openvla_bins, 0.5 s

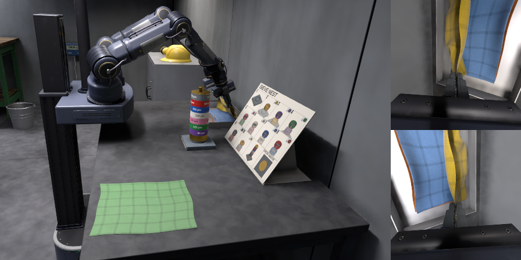R 176 -130 1562, 35 83 43, 91 -42 6, 2. L 136 -200 1730, 35 83 43, -91 41 -5, 3. Base. Camera 552, 5 -93 -37

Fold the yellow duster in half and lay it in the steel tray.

109 146 131 127 126 132 0 108 146 131 128 127 130 0 128 128 128
